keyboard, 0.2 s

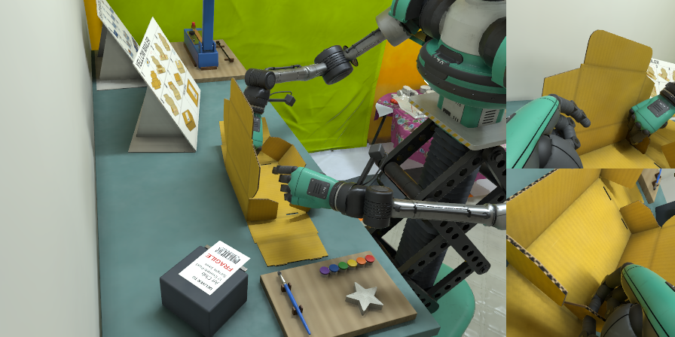R -5 660 1016, -39 91 15, 19 24 -95, 0, tips 18 36 106, 19 51 105, 6 45 62, -10 43 56, -22 41 51. L 114 566 806, -23 53 82, 94 34 4, 47, tips 13 -5 124, 15 -89 124, 6 -44 74, -10 -41 66, -21 -39 59. Base. Camera 689, 2 56 83, 100 -4 0

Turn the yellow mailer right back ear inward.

L> d7 f4 s4 i7 q4 l3
